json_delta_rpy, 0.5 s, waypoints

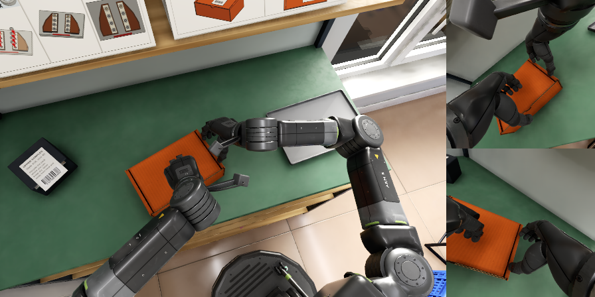R 556 -114 940, -1 28 -96, 99 -13 -5, 68, tips 15 6 125, 21 89 126, 4 88 125, -13 89 122, -27 89 109. L 502 -6 974, 0 0 -100, -96 27 0, 66, tips 15 -5 124, 20 -87 125, 5 -86 126, -13 -83 122, -28 -86 109. Base. Camera 308 65 1652, 29 -26 -92, -61 -79 3

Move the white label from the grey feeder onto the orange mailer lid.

{"right": {"position": {"x": 2.1, "y": -11.7, "z": 45.0}, "rotation": {"roll": -1.9, "pitch": -0.7, "yaw": 11.1}, "grip": 0.48, "thumb": {"thumb_x": -0.1, "thumb_y": 11.3, "thumb_z": -0.1}, "index": {"index_x": -0.2, "index_y": -13.4, "index_z": -0.2}, "middle": {"middle_x": 0.0, "middle_y": -10.5, "middle_z": 0.0}, "ring": {"ring_x": 0.0, "ring_y": -10.9, "ring_z": 0.0}, "little": {"little_x": -0.9, "little_y": -10.5, "little_z": 0.0}}, "left": {"position": {"x": 28.6, "y": 78.3, "z": 31.3}, "rotation": {"roll": -0.5, "pitch": -8.1, "yaw": 3.5}, "grip": 0.40, "thumb": {"thumb_x": 0.0, "thumb_y": -16.0, "thumb_z": 0.0}, "index": {"index_x": 0.5, "index_y": 15.4, "index_z": 0.5}, "middle": {"middle_x": -0.5, "middle_y": 14.0, "middle_z": -0.1}, "ring": {"ring_x": 0.0, "ring_y": 8.8, "ring_z": 0.0}, "little": {"little_x": 0.0, "little_y": 10.3, "little_z": -0.1}}, "base": {"forward": 0.2, "left": 0.0, "turn_left": 0.0}}
